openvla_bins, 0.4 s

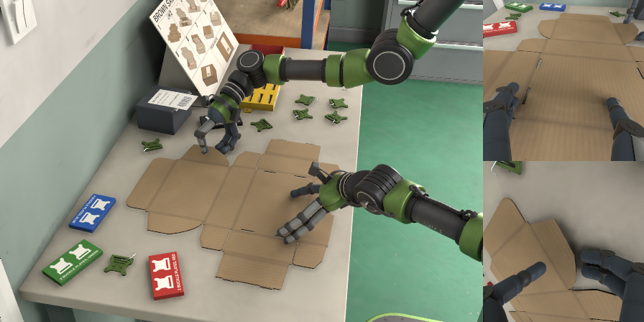R -74 -20 1458, -27 92 30, 62 -7 78, 46, tips 0 -32 129, 12 31 130, -12 31 130. L 110 114 1266, -75 44 49, 21 -54 81, 126, tips 0 75 145, 12 -74 147, -12 -76 146. Base. Camera 868, -1 -80 -60

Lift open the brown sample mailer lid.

128 128 128 128 128 128 92 128 128 128 128 128 128 128 128 128 129 130 129 129 127 129 255 128 128 128 128 128 128 128 128 128 128 128 128
